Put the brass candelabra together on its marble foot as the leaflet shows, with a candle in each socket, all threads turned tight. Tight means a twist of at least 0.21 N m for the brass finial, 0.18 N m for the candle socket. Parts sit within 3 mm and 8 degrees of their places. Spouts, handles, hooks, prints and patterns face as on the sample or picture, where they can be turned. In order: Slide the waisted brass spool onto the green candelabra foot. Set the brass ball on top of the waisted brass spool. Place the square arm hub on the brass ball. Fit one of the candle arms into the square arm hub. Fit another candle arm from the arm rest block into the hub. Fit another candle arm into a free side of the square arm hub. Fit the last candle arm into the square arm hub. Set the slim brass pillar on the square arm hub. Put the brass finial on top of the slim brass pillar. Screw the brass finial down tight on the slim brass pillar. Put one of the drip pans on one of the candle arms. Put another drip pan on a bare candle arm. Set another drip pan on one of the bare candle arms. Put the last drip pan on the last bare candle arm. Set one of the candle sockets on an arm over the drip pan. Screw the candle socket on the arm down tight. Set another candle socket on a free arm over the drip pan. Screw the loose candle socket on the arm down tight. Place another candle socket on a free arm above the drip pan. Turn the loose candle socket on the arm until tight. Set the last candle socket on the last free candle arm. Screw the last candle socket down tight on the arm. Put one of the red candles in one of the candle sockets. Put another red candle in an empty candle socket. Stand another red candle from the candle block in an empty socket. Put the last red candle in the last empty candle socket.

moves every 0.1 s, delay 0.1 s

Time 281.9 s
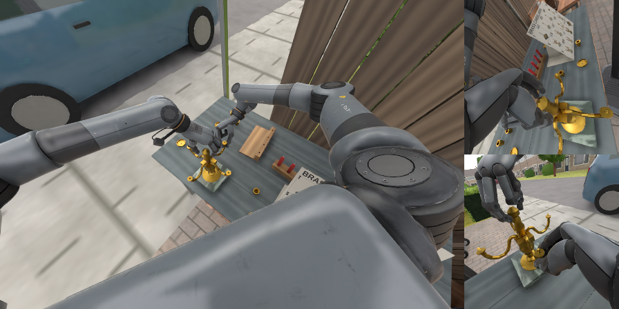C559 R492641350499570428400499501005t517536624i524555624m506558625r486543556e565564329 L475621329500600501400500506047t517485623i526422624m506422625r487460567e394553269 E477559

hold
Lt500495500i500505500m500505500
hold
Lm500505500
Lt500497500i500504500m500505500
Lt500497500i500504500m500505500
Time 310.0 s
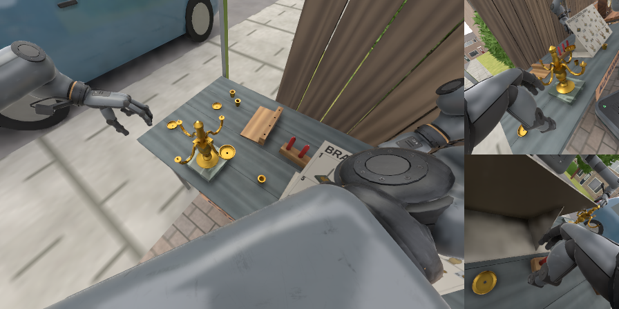C559 R614607298498600496402497479067t516505624i527588625m506588625r487540567e608502251 L422591335527595485410519461068t517495624i527412625m506412625r487460566e380539250 E477559

R534531476502499499500
R529534479502499498500
R523534484
R515527489
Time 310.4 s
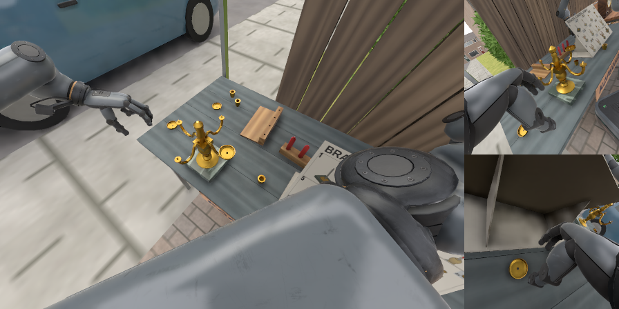C559 R627621289499600499402499478067t516505624i527588625m506588625r487540567e612507256 L422591335527595485410519461068t517495624i527412625m506412625r487460566e380539250 E477559

R508519494501500499500
R503509497
R500502499500500499500
hold
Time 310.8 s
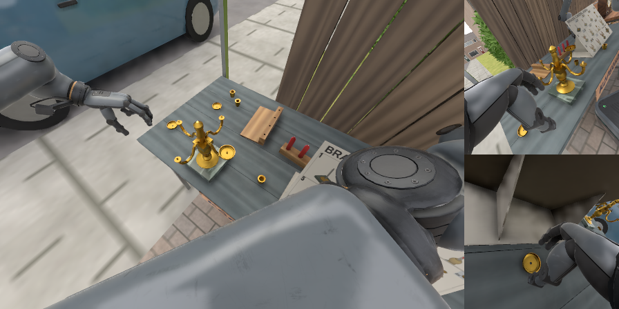C559 R631628286499600500402500478067t516505624i527588625m506588625r487540567e614511260 L422591335527595485410519461068t517495624i527412625m506412625r487460566e380539250 E477559

hold
R498507501
R496515502500500501500
R496519502
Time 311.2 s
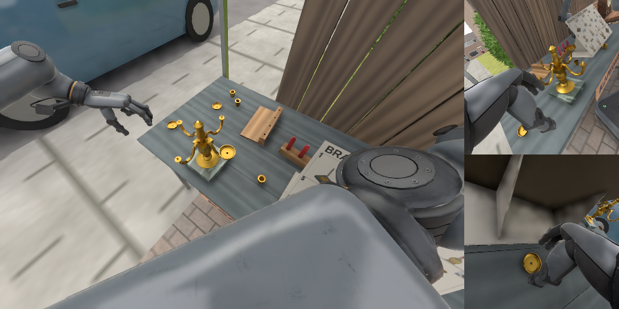C559 R630630287500600500402500478067t516505624i527588625m506588625r487540567e614512261 L422591335527595485410519461068t517495624i527412625m506412625r487460566e380539250 E477559

R497520502
R498519500
R500516500
R501509500
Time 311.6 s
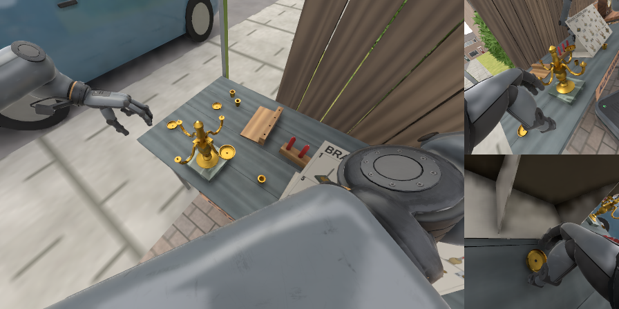C559 R629638287499600500402499478067t516505624i527588625m506588625r487540567e616516268 L422591335527595485410519461068t517495624i527412625m506412625r487460566e380539250 E477559

hold
R500502500
Rt501500500
hold
R500501500
R500500500
hold
